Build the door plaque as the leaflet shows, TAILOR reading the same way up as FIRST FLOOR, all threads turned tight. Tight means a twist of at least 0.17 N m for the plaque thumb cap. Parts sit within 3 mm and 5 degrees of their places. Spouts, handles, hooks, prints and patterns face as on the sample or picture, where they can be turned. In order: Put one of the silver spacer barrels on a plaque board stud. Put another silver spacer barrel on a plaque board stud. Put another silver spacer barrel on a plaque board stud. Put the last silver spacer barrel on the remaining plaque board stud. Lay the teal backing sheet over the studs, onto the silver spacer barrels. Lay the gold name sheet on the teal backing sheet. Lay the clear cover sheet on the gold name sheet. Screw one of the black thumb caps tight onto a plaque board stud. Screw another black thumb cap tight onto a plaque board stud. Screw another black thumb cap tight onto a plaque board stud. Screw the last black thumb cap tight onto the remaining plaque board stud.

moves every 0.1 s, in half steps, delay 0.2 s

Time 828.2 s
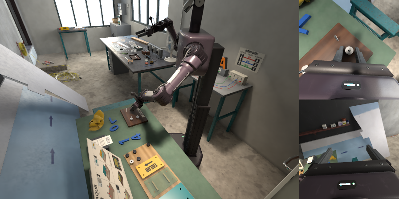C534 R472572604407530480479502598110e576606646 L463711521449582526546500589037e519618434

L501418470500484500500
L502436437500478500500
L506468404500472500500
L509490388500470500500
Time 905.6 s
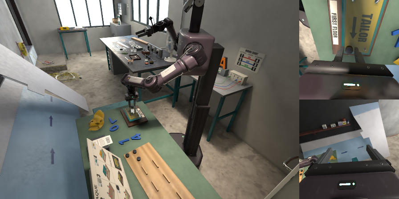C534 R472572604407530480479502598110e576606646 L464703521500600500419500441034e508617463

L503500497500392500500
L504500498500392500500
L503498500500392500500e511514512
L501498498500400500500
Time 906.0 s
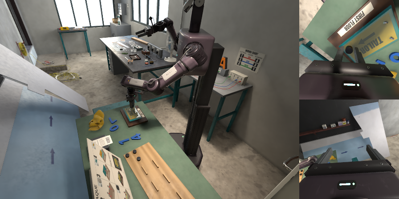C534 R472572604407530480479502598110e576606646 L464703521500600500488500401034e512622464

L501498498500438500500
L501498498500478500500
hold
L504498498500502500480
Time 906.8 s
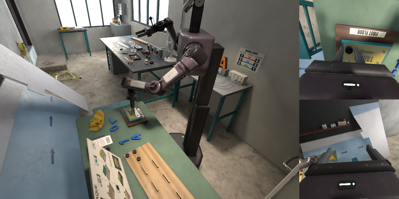C534 R472572604407530480479502598110e576606646 L464703521501600500544500410025e513624465

hold
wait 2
L501500498500546500500
L501500498500592500500
L501500498500606500500
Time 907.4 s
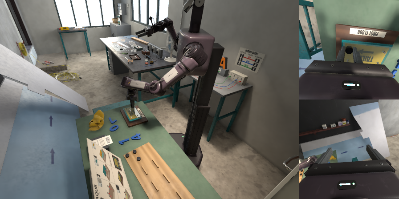C534 R472572604407530480479502598110e576606646 L464703521500600500532500405024e513623465

L501500498502608501500
L501500498502610501500
L501500498500610500500
L501500498500608500500
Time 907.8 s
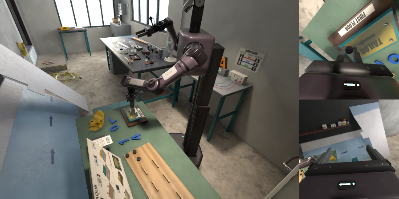C534 R472572604407530480479502598110e576606646 L464703521500600500452500412024e509619463

L501500498500608500500
L501500498500610500500
L501500498500610500500e482472500
L503500500500608500500
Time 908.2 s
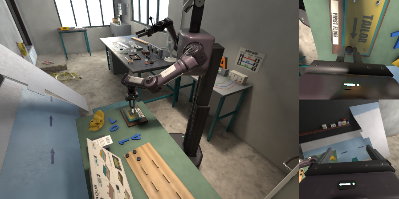C534 R472572604407530480479502598110e576606646 L464703520500600500403500476024e505614463

L503500500500608500500
L503500500500610500500
L503500500500610500500
L503500500501610498500
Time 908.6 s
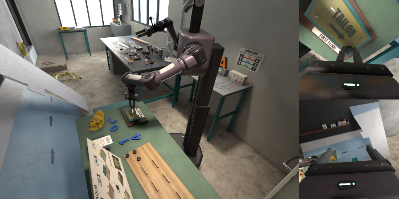C534 R472572604407530480479502598110e576606646 L464703521500600499417500555024e502608463

L503500500501610498500
L504500498500608500500
L504500498500608500500
L504500498500610500500
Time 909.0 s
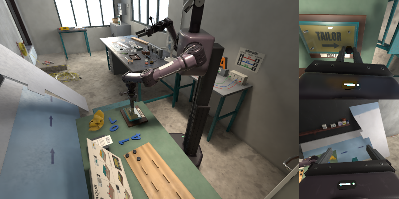C534 R472572604407530480479502598110e576606646 L464703521500600500484500599024e499603463

L504500498500610500500e487468515
L504500498500610500500
L504500498500608500500
L504500498500608500500
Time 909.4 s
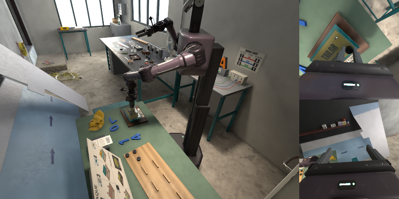C534 R472572604407530480479502598110e576606646 L464703521500600500562500578024e496596466

L504500498500610500500
L504500498500610500500
L503500497500608500500
L503500497500608500500
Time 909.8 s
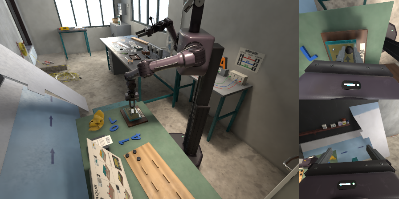C534 R472572604407530480479502598110e576606646 L464703521500600500600500507024e494590469

L503500497500602500510
L503500497500564500509
hold
hold
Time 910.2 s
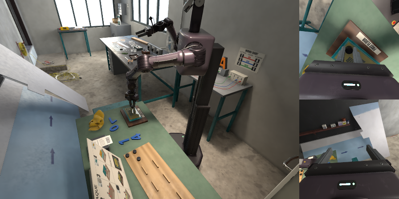C534 R472572604407530480479502598110e576606646 L464703521500600500582500442024e493584472

hold
hold
L503498500500500500500
hold
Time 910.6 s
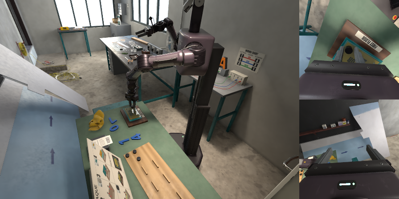C534 R472572604407530480479502598110e576606646 L464704521500600500581500442033e493584472

L501498498500492500500
L501498498500454500500
L501498498499414502500
L501498496499396502500
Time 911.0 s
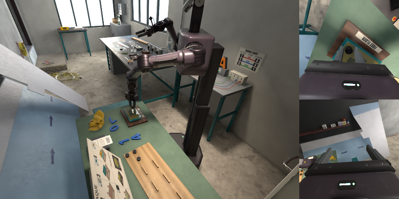C534 R472572604407530480479502598110e576606646 L464704521500600500589500454033e493585472

L503498497500392500500
L503500497500392500500
L501500498500392500500
L501498498500392500500
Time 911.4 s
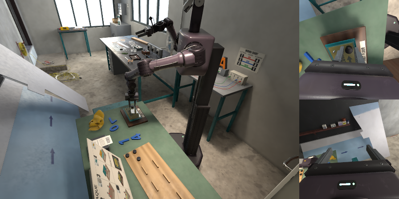C534 R472572604407530480479502598110e576606646 L464704521501600500595500532033e495592468

L504498498499392502500
L503500497499392502500
L503500497502392501500
L501498498502392501500
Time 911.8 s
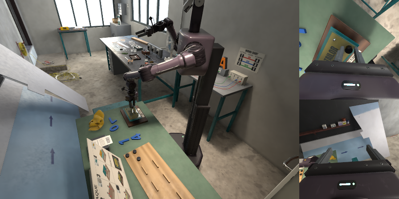C534 R472572604407530480479502598110e576606646 L464704521500600499541500591033e497599465

L501498498500392500500
L501498498500392500500
L504500498500392500500
L504500498500392500500e509518505
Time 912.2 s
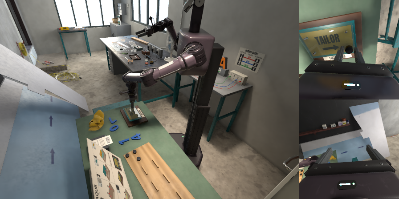C534 R472572604407530480479502598110e576606646 L464703521500600500461500592033e500605463

L501498498500392500500
L501496498500392500500
L504500498500392500500
L501500498500392500500
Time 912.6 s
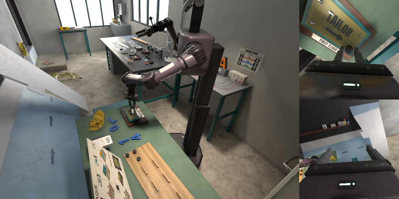C534 R472572604407530480479502598110e576606646 L464703521500600500406500534033e503610462

L501498498500392500500
L503498500500392500500
L504498498500392500500
L503498497500392500500
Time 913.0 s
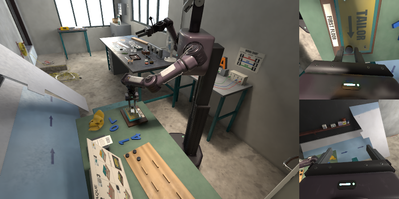C534 R472572604407530480479502598110e576606646 L464704521500600500411500454033e506615463

L501500498500392500500
L501500498500392500500
L501498498500392500500
L501498498500392500500
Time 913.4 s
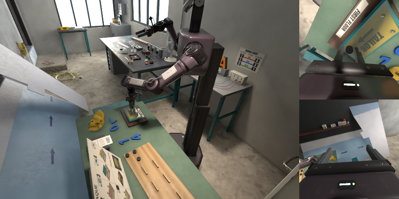C534 R472572604407530480479502598110e576606646 L464704521500600500473500404033e510620464

L504498498500400500500e511514509
L504498498499438502500
L501498498
L501498498500498500500
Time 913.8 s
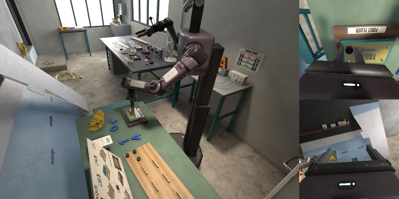C534 R472572604407530480479502598110e576606646 L464703521500600500539500408033e513624465

L503498497501500498481
hold
hold
hold
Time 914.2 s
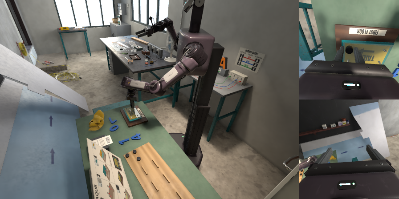C534 R472572604407530480479502598110e576606646 L464703521501600500540500408030e513624465

hold
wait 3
L503500500502546501500
L503500500502592501500
L503500500500608500500
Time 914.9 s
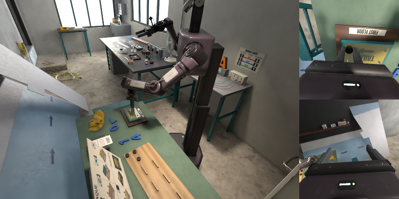C534 R472572604407530480479502598110e576606646 L464703521501600500536500407024e512623465

L503500500500610500500
L503500500500610500500
L503500500500608500500
L503500500500608500500
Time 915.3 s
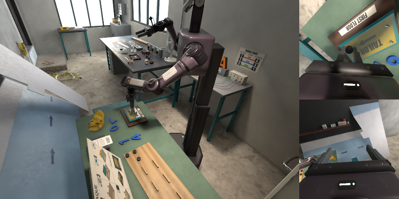C534 R472572604407530480479502598110e576606646 L464703521500600500457500410024e509618464

L503500500500610500500
L503500500500610500500
L503500500500608500500
L503500500501610498500e482472503
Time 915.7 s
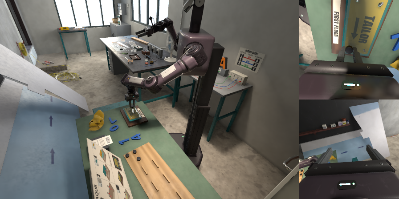C534 R472572604407530480479502598110e576606646 L464703521500600499404500471024e505614463

L504500501501610498500
L504500501500608500500
L504500501500610500500
L504500501500610500500
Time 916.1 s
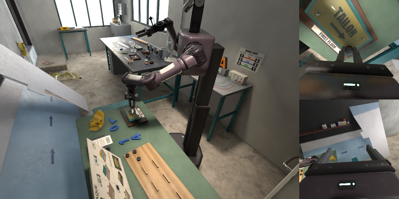C534 R472572604407530480479502598110e576606646 L464704521500600500414500551024e502608463

L504500501500610500500
L506500499501608498500
L506500499501608498500
L506500499500610500500
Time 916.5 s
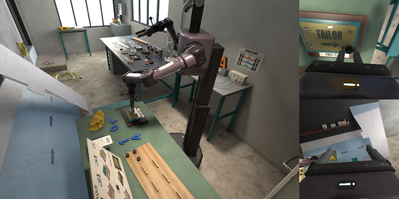C534 R472572604407530480479502598110e576606646 L464704521500600500479500598024e499603463

L506500499500610500500e486468517
L504500498500610500500
L504500498500610500500
L504500498500608500500
